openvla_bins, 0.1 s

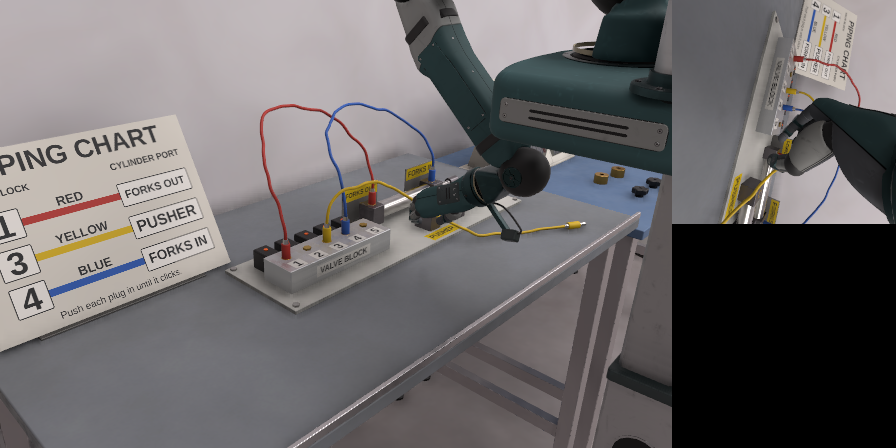R 172 -8 1139, -1 29 96, -100 -2 0, 13, tips 15 27 124, 15 66 126, 7 44 74. Base. Camera 1403, 1 -91 -41

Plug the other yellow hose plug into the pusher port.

143 128 133 125 142 134 34 128 128 128 128 128 128 128 128 128 128 128 128
